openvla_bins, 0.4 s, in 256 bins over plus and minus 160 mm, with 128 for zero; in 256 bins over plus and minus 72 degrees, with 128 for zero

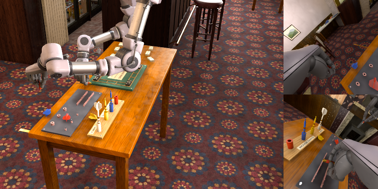R -297 -56 1708, 11 86 50, -24 51 -83, 0, tips 15 37 108, 21 54 110, 5 45 63, -12 43 56, -28 40 51. L -448 -44 1411, -10 82 56, 83 39 -41, 0, tips 15 -39 124, 21 -51 126, 5 -54 125, -12 -43 56, -28 -40 51. Base. Camera 940, 2 -85 -52

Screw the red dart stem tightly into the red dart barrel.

128 128 128 128 128 128 0 128 128 128 128 128 128 128 128 128 128 128 128 128 128 128 128 128 128 128 128 128 0 128 128 128 128 128 128 128 128 128 128 128 128 128 128 128 120 129 131
